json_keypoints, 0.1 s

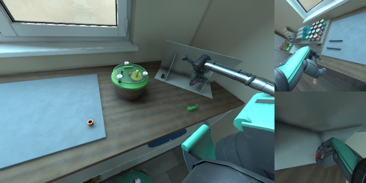R 358 -703 53, 1 -5 -100, 1 -100 5, 13, tips 15 31 124, 24 58 125, 7 61 125, -10 41 58, -21 40 53. L 389 429 212, -1 0 -100, -86 -51 1, 21, tips 15 -22 125, 15 -72 125, 7 -43 74, -10 -40 66, -22 -39 60. Base. Head -35 35. Camera 161 -50 447, 54 -47 -70, -56 -82 12
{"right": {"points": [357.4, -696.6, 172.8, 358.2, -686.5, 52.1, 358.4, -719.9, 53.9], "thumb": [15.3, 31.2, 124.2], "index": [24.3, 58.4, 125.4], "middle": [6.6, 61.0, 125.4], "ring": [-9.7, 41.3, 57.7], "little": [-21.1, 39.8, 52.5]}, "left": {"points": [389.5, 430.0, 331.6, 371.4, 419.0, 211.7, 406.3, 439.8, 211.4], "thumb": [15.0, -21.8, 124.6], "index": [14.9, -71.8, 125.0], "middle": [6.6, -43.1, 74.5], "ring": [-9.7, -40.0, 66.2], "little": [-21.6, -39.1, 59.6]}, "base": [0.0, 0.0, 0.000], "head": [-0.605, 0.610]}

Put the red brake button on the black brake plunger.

{"right": {"points": [358.7, -694.3, 176.0, 359.5, -690.9, 55.7, 359.7, -710.8, 56.7], "thumb": [16.9, 46.3, 119.5], "index": [22.5, 50.6, 122.8], "middle": [6.2, 52.9, 122.3], "ring": [-10.6, 41.9, 56.2], "little": [-21.1, 40.6, 51.9]}, "left": {"points": [389.5, 430.0, 331.6, 371.5, 419.0, 211.8, 406.2, 439.7, 211.5], "thumb": [15.2, -22.0, 124.6], "index": [14.8, -71.4, 125.0], "middle": [6.5, -43.2, 74.7], "ring": [-9.7, -40.0, 66.3], "little": [-21.4, -39.1, 59.6]}}
